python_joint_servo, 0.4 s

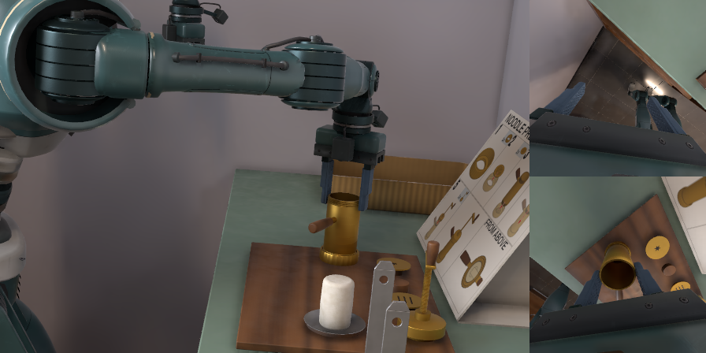R joints 88 9 -97 62 -88 83 -169, 557 -38 921, 0 0 -100, 65 -76 0, 57. L joints -27 115 25 100 111 -82 20, 415 424 1049, 0 0 -100, 0 -100 0, 110. Torso joints 403. Base. Camera -181 -1300 1328, 41 88 -25, 91 -40 7
right.servo_j([1.543, 0.166, -1.699, 1.076, -1.532, 1.441, -2.945])
right.gripper.move(0.057)
left.servo_j([-0.469, 1.999, 0.430, 1.753, 1.933, -1.431, 0.347])
left.gripper.move(0.110)
torso.move(0.403)
base.move(0.000, 0.000, 0.000)

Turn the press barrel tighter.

right.servo_j([1.538, 0.172, -1.701, 1.089, -1.534, 1.429, -2.350])
right.gripper.move(0.051)
left.servo_j([-0.471, 2.000, 0.431, 1.752, 1.934, -1.431, 0.346])
